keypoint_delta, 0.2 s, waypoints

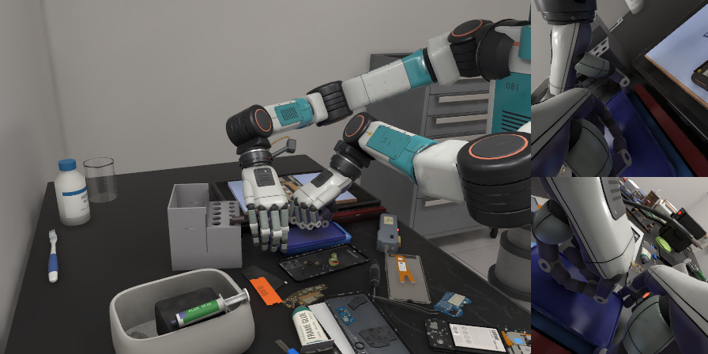R 14 418 796, 0 100 1, 30 1 -95, 68, tips 16 5 123, 21 91 122, 4 85 123, -12 81 120, -28 82 106. L 90 423 821, 0 100 0, 95 0 33, 0, tips 18 -41 103, 20 -52 102, 7 -32 74, -8 -28 67, -16 -31 59. Camera 1198, 0 35 94, 100 0 0

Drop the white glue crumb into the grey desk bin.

R500501500504499487495499514t501512499i499486501m500500500r500500500l500500500 L503489501t500497498i500503498m500500499r500500498l501500500
